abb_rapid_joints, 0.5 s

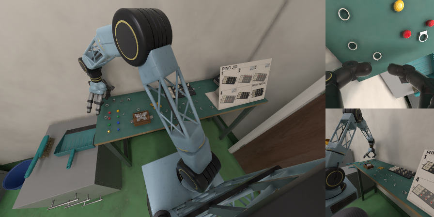R joints -21 30 12 91 0 56 -116, 673 379 54, -1 12 -99, -84 54 7, 28, tips 0 -26 157, 30 124 157, 0 24 160, -30 124 157. Torso joints 257. Camera 12 176 624, 60 -22 -77, -35 -94 0
MoveAbsJ [-21.0,30.4,11.8,90.8,0.1,56.1,-116.1], vmax, fine, tool0;
g_MoveTo 27.6;
Set_thumb [0.0,-26.5,157.3];
Set_index [30.3,124.4,156.8];
Set_middle [0.0,24.4,159.7];
Set_ring [-30.3,124.3,156.8];
Set_torso [257.1];

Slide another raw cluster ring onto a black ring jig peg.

MoveAbsJ [-20.7,32.8,12.5,91.1,-0.7,53.7,-118.1], vmax, fine, tool0;
g_MoveTo 27.3;
Set_thumb [0.0,-26.2,157.2];
Set_index [30.3,123.8,157.4];
Set_middle [0.0,24.1,159.6];
Set_ring [-30.3,124.0,157.1];
